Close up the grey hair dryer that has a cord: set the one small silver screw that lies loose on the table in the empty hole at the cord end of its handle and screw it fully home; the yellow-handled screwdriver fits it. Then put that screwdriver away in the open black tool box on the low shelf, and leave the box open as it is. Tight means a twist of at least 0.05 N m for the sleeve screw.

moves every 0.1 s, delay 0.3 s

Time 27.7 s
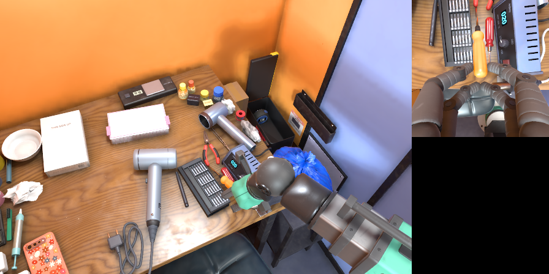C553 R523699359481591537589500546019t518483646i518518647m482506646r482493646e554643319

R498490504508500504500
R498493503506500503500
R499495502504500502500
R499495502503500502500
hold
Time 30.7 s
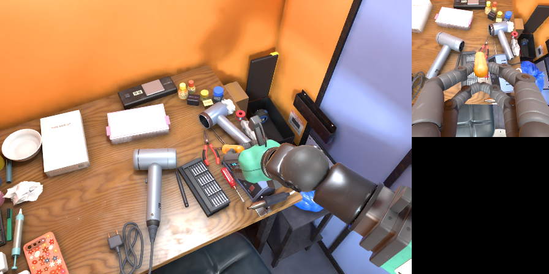C553 R521661364470575558589500546015t518485646i518517646m482505645r482495645e558614311

R500475500e500479499
R500476500e500479499
R500478500e499479501
R500483500e498481502
R500491500e499489501
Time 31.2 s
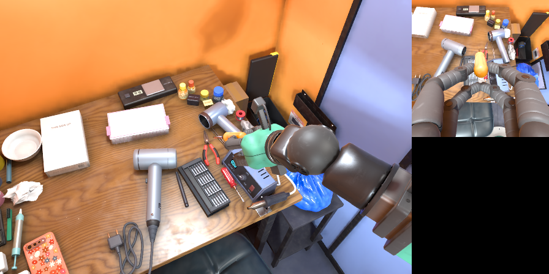C553 R521649364470576558589500546015t518485646i518517646m482505645r482495645e558601312

hold
R500500500
hold
hold
R498501499501497497500
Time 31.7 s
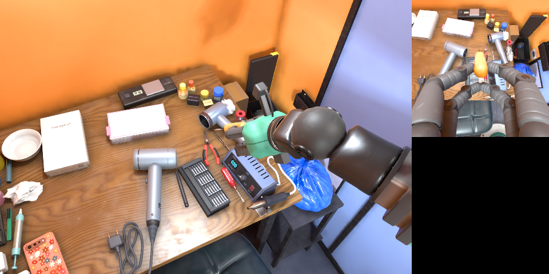C553 R521643364471577557589500546015t518485646i518517646m482505645r482495645e558596312

R496502499502492493500
R494502498503487490500
R492503498503483488500
R489505497504479484500
R487505496505475481500
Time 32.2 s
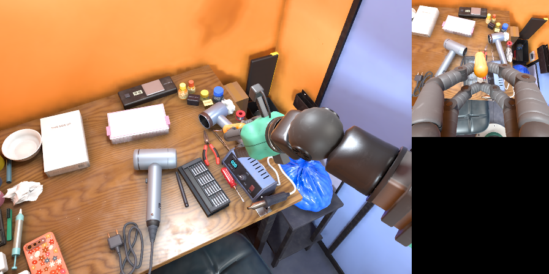C553 R520644363471578556585493553015t518485646i518517646m482505645r482495645e556596313

R486505496505471480500
R486506496505469479500
R485506496505468480500
R485506496505467480500
R486506496505467480500
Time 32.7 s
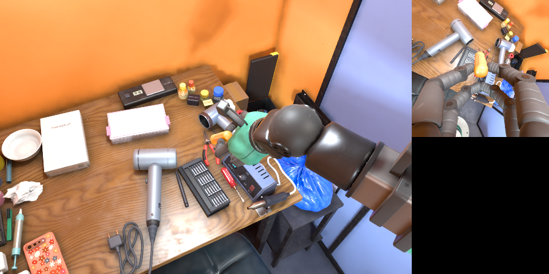C553 R513646361473583550544465582015t518485646i518517646m482505645r482495645e548596315

R485506496505467481500
R485506496504466482500
R486505496504465482500
R485505496504465483500
R485505496503465484500
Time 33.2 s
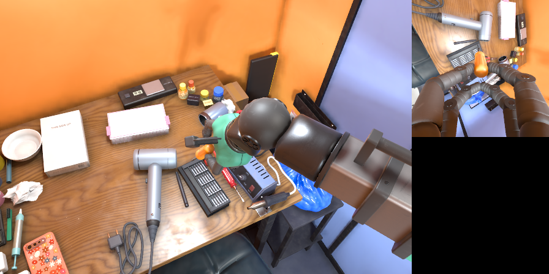C553 R505650359477588542472453584015t518485646i518517646m482505645r482495645e538596319

R485504496503465484500
R486504496503465485500
R485504496502465486500
R485504496502464486500
R485504496502463486500
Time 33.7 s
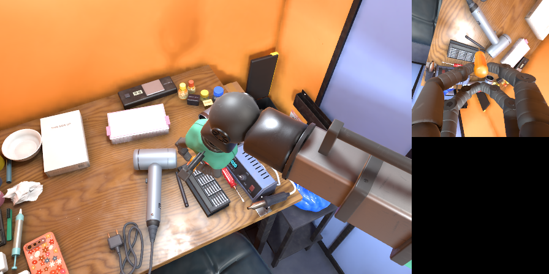C553 R496653356481592533415468541015t518485646i518517646m482505645r482495645e528596322

R485503496502463487500
R486503496501464488500
R486503496500464489500
R485503496500463489500
R485502496500462489500
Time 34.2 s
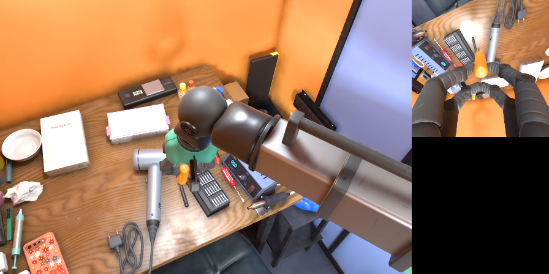C553 R488655354486596525404493473015t518485646i518517646m482505645r482495645e517596325

R485502496500462491500
R485502496499462491500
R485502496498462492500
R485502496498462493500
R486501496498462493500
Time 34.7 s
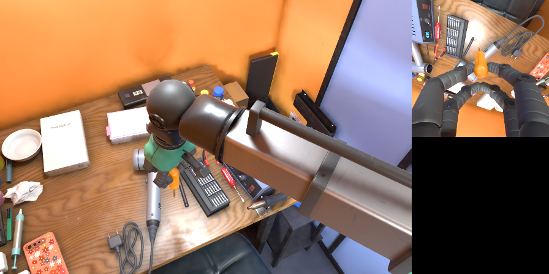C553 R479656351492599515452509413015t518486646i518517646m482505645r482495645e506596329

R485501496498462493500
R485501496497462494500
R486501496497463495500
R487500496497466496500
R489500496497470497500
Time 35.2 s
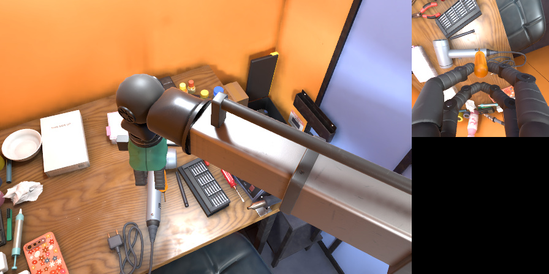C553 R472657349497600507517507402015t518486646i518517646m482505645r482495645e494596333

R491500498497475498500
R493500498497481499500
R495500499498487499500
R497500499499492499500
R498500499500496500500
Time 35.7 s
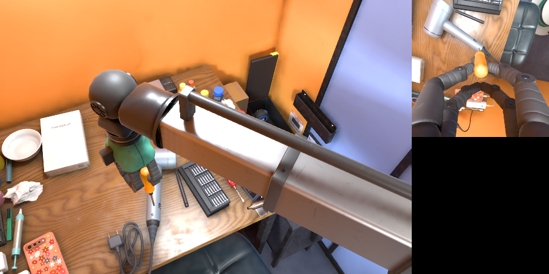C553 R466657347501600500568499427015t518485646i518517646m482505645r482495645e486596335

hold
R500500500500500500500
hold
hold
hold
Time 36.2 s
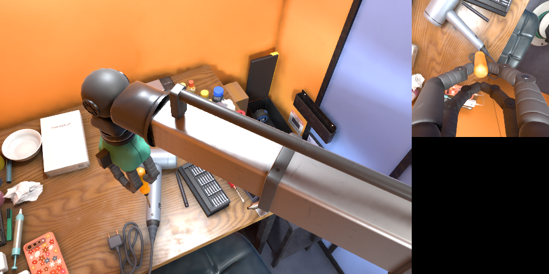C553 R464657347502600499576498435015t518486646i518517646m482505645r482495645e485596335

hold
hold
hold
hold
R500502500
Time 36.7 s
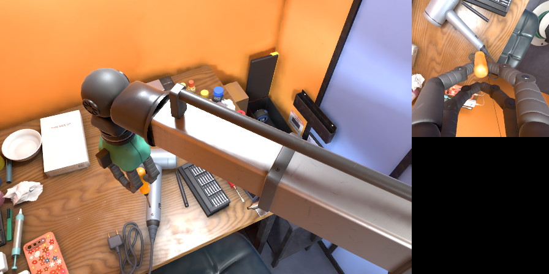C553 R464657347502600499576498435015t518486646i518517646m482505645r482495645e485596335

R500509500e500509500
R500516500e500516500
R500519500e500519500
R500516500e500516500
R500509500e500509500
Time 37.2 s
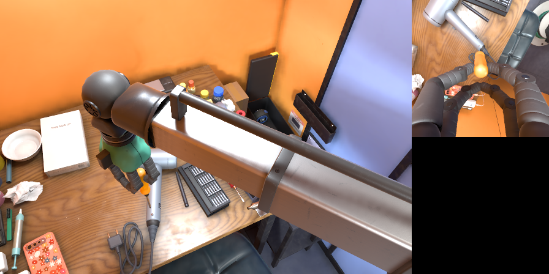C553 R464660347502600499576498435015t518486646i518517646m482505645r482495645e485600335

hold
hold
hold
hold
R500501500
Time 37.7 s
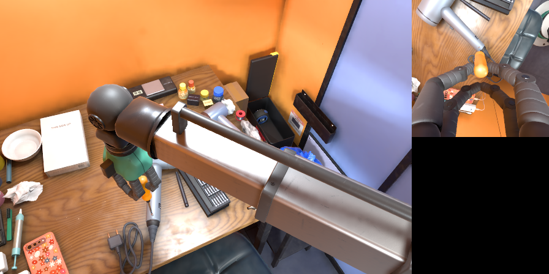C553 R464666347502600499576498435015t518486646i518517646m482505645r482495645e485604335

R500502500
R500503500
R500504500
R500504500
R500503500
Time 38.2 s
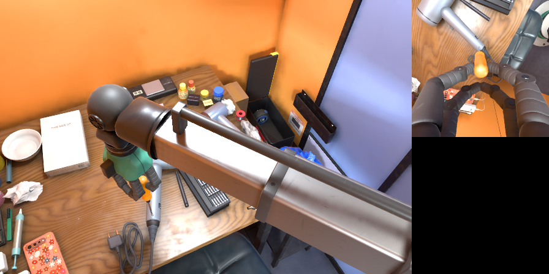C553 R464666347502600499576498435015t518486646i518517646m482505645r482495645e485605335

R500500500
hold
hold
hold
hold
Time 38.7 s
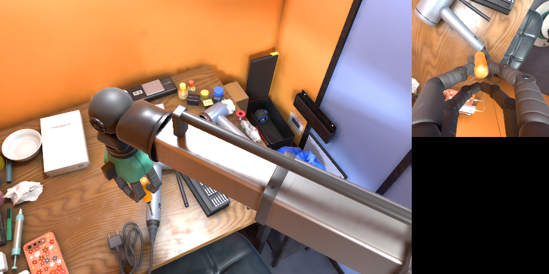C553 R464667347502600499576498435015t518486645i518517646m482505645r482495645e485606335

R499500502499509500500
R498500504499520501500
R497500505500530501500
R496500505500538500500
R496500506500542500500
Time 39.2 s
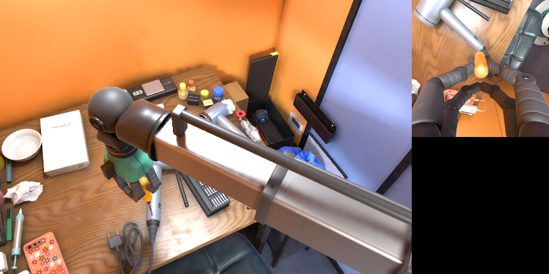C553 R464667347502600498569497428015t518486645i518517646m482505645r482495645e485606336

R498500506500543500500t500524488
R500500505500544501500
R501500506500544501500
R502500506500543500500
R503500506500543500500
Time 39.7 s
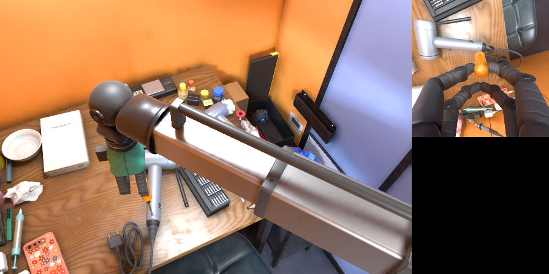C553 R463667350500600498502498400015t518486645i518517646m482505645r482495645e485606339

R504500506500543500500
R505500506500543500500
R505500506500543500500
R506500505501543500500
R506500503501543500500
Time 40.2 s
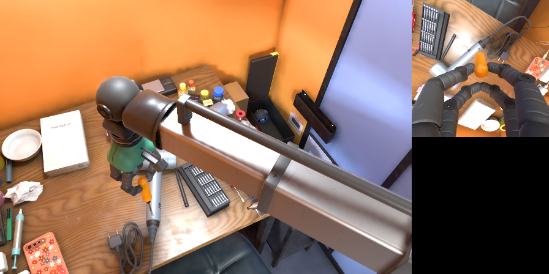C553 R465667353498600498428498430015t518486645i518517646m482505645r482495645e487606341

R505500501500542500500
R504500501500534500500
R503500500501525500500
R502499499501514500500
hold
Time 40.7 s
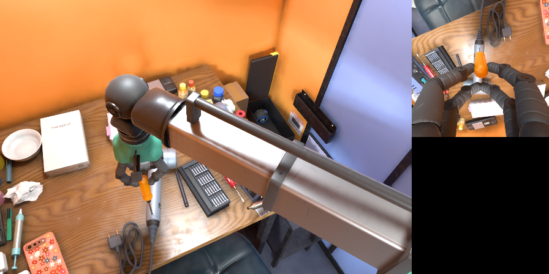C553 R468667355498600500400498507015t518486645i518517646m482505645r482495645e490606341

hold
hold
R500501500
R500502500
R500503500
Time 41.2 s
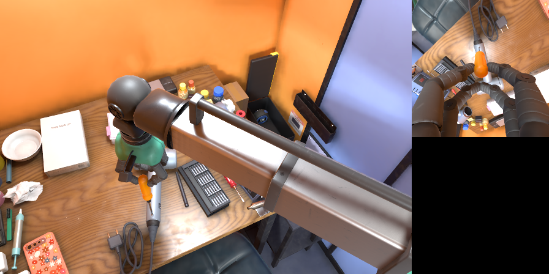C553 R468667355498600502402498519015t518486646i518517646m482505645r482495645e491605340

hold
hold
R499501501500500500500
hold
hold
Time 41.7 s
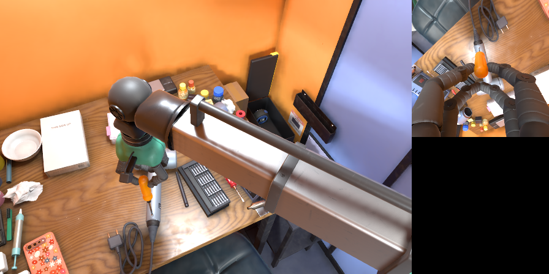C553 R468668354498600501402498519015t518486645i518517646m482505645r482495645e491606341

R501501500501511500500
R503501499501525500500
R504501498501539499500
R505501497501549499500
R505501495501554499500
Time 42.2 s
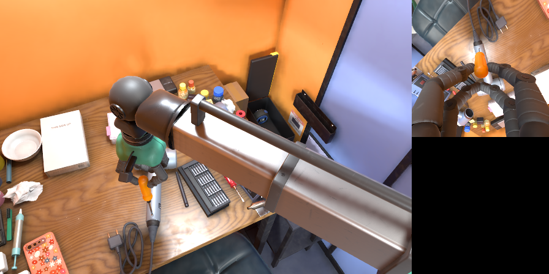C553 R469668354497600501407497536015t518486645i518517646m482505645r482495645e492606340

R504501494501555499500
R503501493501555500500i499463480
R502501492500555500500i499463480
R499501492500555499500i499463480
R497501493500555498500i499463480
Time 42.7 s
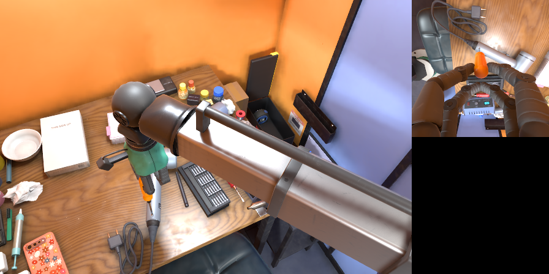C553 R471668351499600502469497595015t518486645i518517646m482505645r482495645e493606336

R496500494500555499500i499463480
R495501494500555499500i499463480
R493501495499555499500i498463480
R492500496499555500500i498463480
R491501498499555499500i498463480
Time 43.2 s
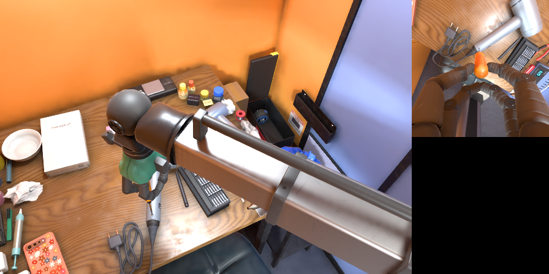C553 R471668347501600502567498574015t518486645i518517646m482505645r482495645e491606333

R492501500499553499500i498463480
R493501501500544500500i498463480
R495500501499532500500i498463480
R497500501499517500500i498463480
Ri498463479
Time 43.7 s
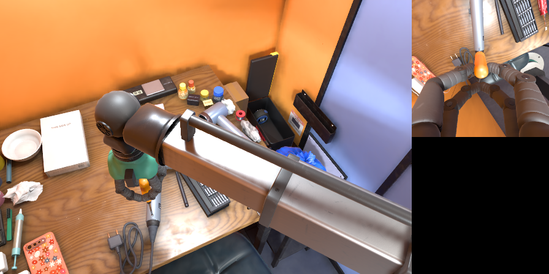C553 R466668346502600500597498477015t518486645i518517646m482505645r482495645e487606334

R500501500499501500500i498463480
Ri498463480
R500500501i498463480
R499499501i498463480
R499498501i498463479
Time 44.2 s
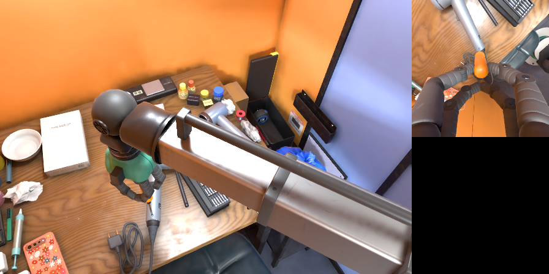C553 R466668346502600499593498462015t518486645i518517646m482505645r482495645e486606334

Ri498463479
Ri498463479
Ri498463479
Ri498463479
Ri498463479
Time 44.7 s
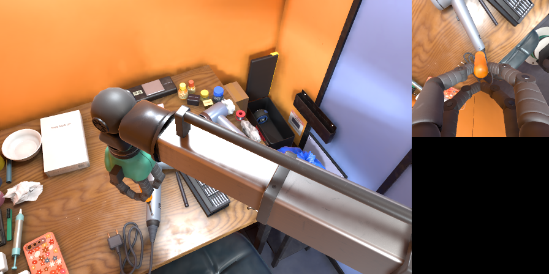C553 R465667346502600498593498462015t518485646i518517646m482505645r482495645e486606335

Ri498463479
R502500499500491500500t501524487i498463479
R504500499500478500500i498463479
R506500499500464500500i498463479
R507500500500452500500i498463479
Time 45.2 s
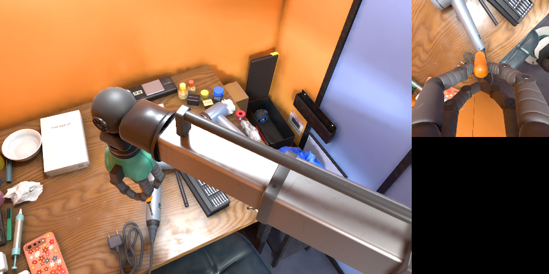C553 R466667346502600498593498464015t518485646i518517646m482505645r482495645e486606335

R508500501500446500500i498463479
R508500503500445500500i498463479
R507500505500445500500i498463479
R506500506500445500500i498463479
R504500507500445500500i498463479
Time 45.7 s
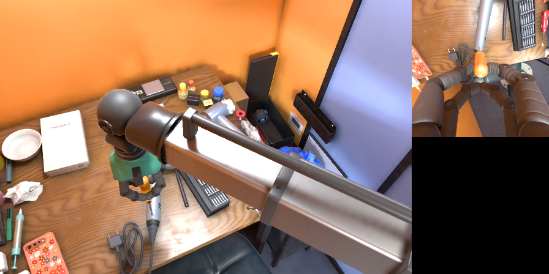C553 R469667346503600500590498544015t519485645i518517646m482505645r482495645e490606334

R502500508500444500500i498463479
R501500508500444500500i498463479
R500500508500445501500i498463479
R498500508500445501500i499463479
R496500507500445500500i499463479
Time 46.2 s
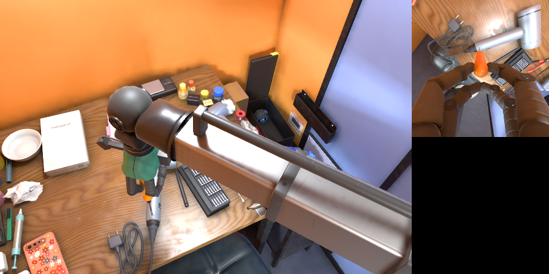C553 R472667350501600502494498600015t519485645i518517646m482505645r482495645e492606336

R494500506500445500500i499463479
R493500505500445500500
R492500503500444500500
R491500502500444500500
R492500500500445500500
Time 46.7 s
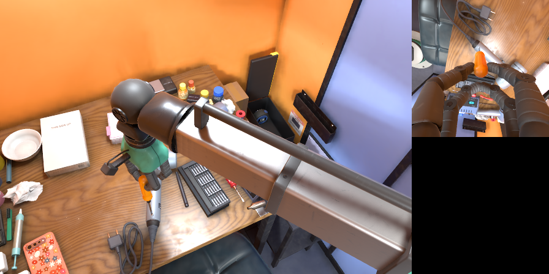C553 R470667354498600502415498553015t519485645i518517646m482505645r482495645e491606340

R492500498500445500500
R493500496500444500500
R493500495500444500500
R495500494500445500500
R496500493500445500500
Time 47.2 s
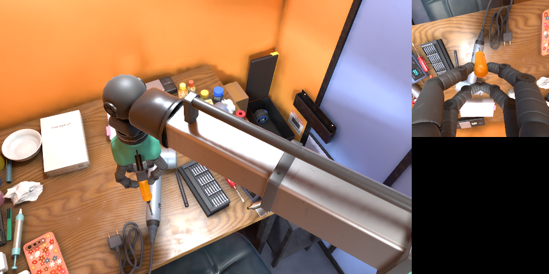C553 R465667354498600499413498452015t519485645i518517646m482505645r482495645e487606341

R498500492500445500500
R500500492500445500500
R501500492500445500500
R502500492500445500500
R503500494500454500500
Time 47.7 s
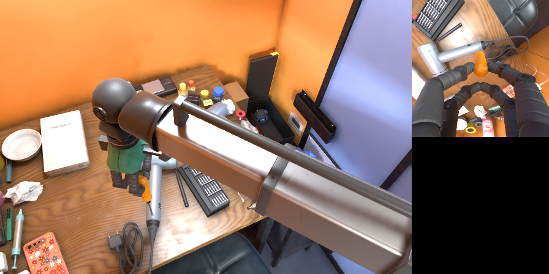C553 R463667350499600498500498400015t519485645i518517646m482505645r482495645e485606338

R504500496500466500500
R502500498500481500500
R501500499500493500500
hold
R500500500
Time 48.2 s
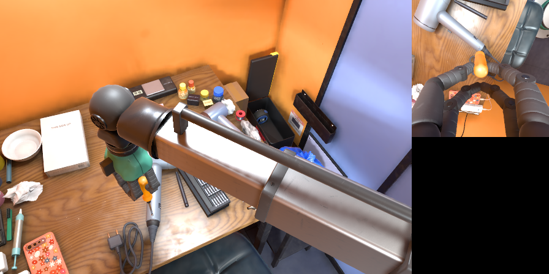C553 R464667347501600498574498433015t519485645i518517646m482505645r482495645e485606336

hold
R500501500
R500503500
hold
hold
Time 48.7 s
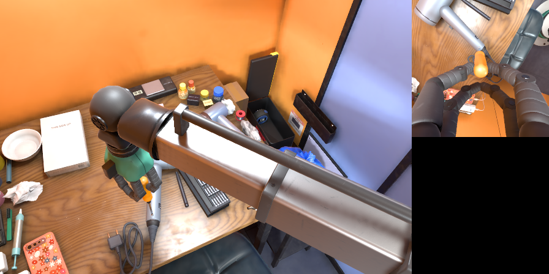C553 R464667347501600498576498435015t519485645i518517646m482505645r482495645e485606336

hold
R498501502499512500500
R496501503499526500500
R496501506499539501500
R496501508500550501500
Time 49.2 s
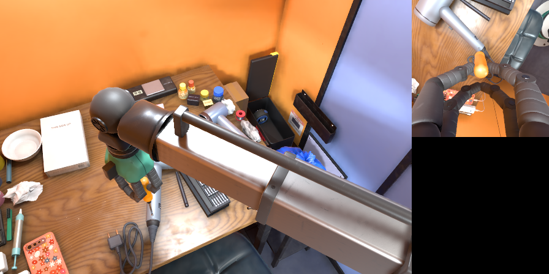C553 R464668347502600498571498430015t519486645i518517646m482505645r482495645e485606336

R497501509500555501500
R498501509500556501500
R500501509499555501500
R502501509500555501500
R504501508500556501500
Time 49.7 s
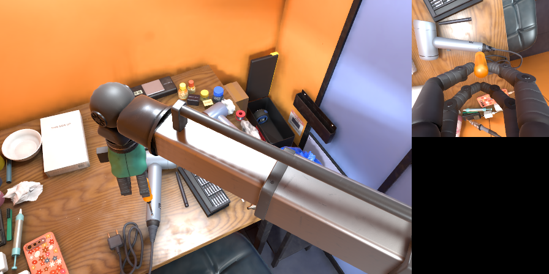C553 R463668350500600498498498400015t519486645i518517646m482505645r482495645e485606339

R505501506500556501500t499524489i501463480
R506501505501556500500i501463480
R507501504501556500500i501463480
R507501502501556501500t500524488i501463480
R508501500501556501500i501463480
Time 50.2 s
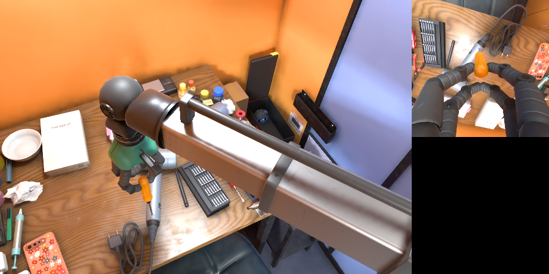C553 R466668354498600499412498452015t519486645i518517646m482505645r482495645e488606341

R507501498501556500500i501463480
R506501497501556500500i501463480
R505501495501556500500i501463480
R505501494500556500500i501463480
R503501493500555499500i501463480
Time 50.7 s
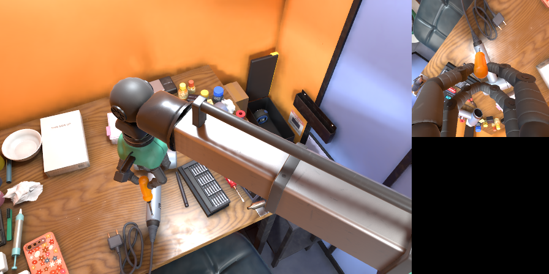C553 R470668354498600502415498553015t518485645i518517646m482505645r482495645e492606339

R501501493500556499500i501463480
R499501492501556499500i501463480
R498501492500556499500i501463480
R497501493500556499500i501463480
R495501494500556499500i501463480
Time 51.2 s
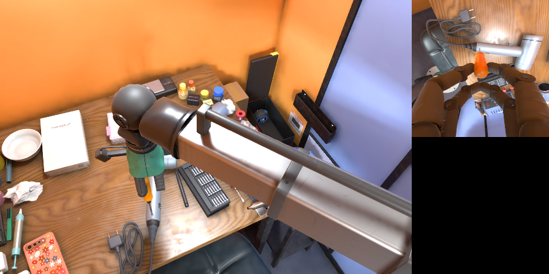C553 R472668350500600502505498600015t518485645i518517646m482505645r482495645e492606335

R493501495500556499500
R492501496499556499500
R491501497499556500500
R491501499500554500500
R493501500499544499500
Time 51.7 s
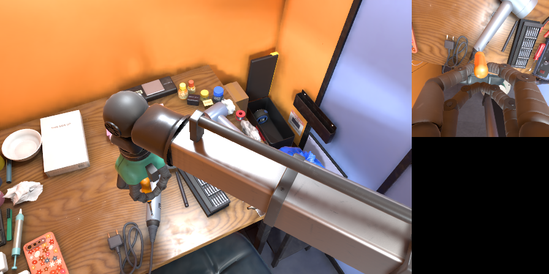C553 R469668346502600501589498545015t518485645i518517646m482505645r482495645e489606333

R495501501499531499500
R497501501499517500500
R498501501
hold
hold
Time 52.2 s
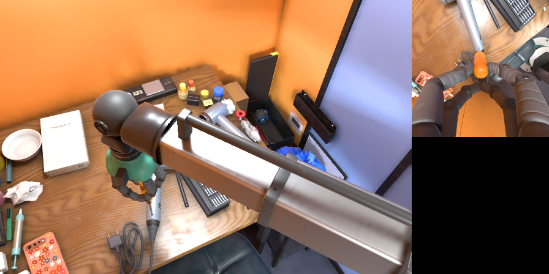C553 R466668346502600499595497468015t518485645i518517646m482505645r482495645e486606334

hold
R499500500
R499498500
R500498500
hold
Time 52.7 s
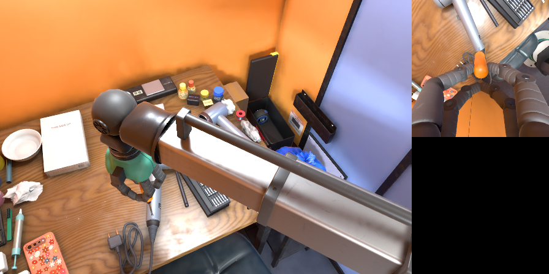C553 R466668346502600499594497466015t518485645i518517646m482505645r482495645e486606334

hold
hold
R501499500500489500500
R504499499500475500500
R506500499500461500500
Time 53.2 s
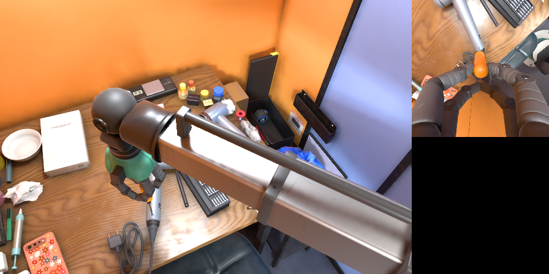C553 R466667346502600498594497466015t518485645i518517646m482505645r482495645e486606335

R508500500500451500500
R508500502500446500500
R507500504500445500500
R506500506500445500500
R505500506500445500500
